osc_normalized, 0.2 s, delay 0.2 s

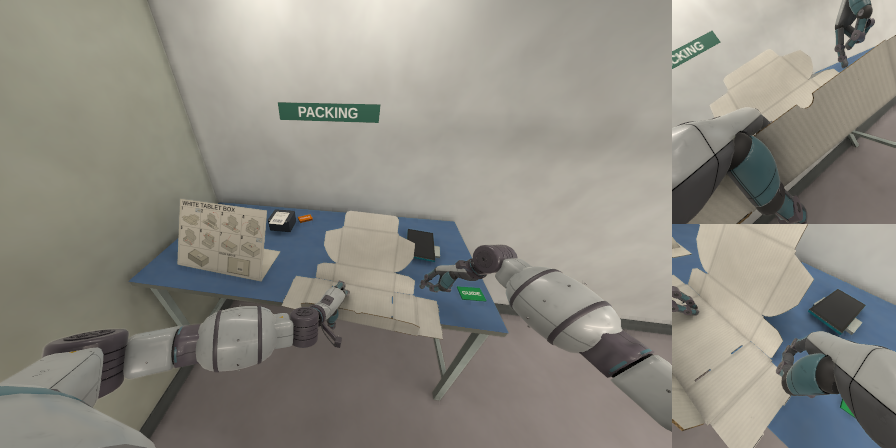R 718 -184 862, -39 14 -91, 86 40 -31, 0, tips 44 96 117, 40 136 150, 7 50 80. L 622 161 791, 38 -6 -92, -91 13 -38, 116, tips 23 6 153, 30 -128 154, 6 -132 154. Base. Head 17 36. Camera 130 25 1551, 78 23 -58, 29 -96 0

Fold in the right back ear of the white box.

[0.041, 0.116, 0.020, -0.015, 0.092, -0.022, 1.00, 0.000, 0.000, 0.000, 0.000, 0.000, 0.000, 0.000, 0.000, 0.000, 0.000, 0.000, 0.000, 0.000, 0.000, 0.000, -0.90, -0.001, 0.006, 0.000, 0.000, -0.007, -0.006, 0.001, 0.006, 0.000, 0.000, 0.000, 0.000, 0.000, 0.000]
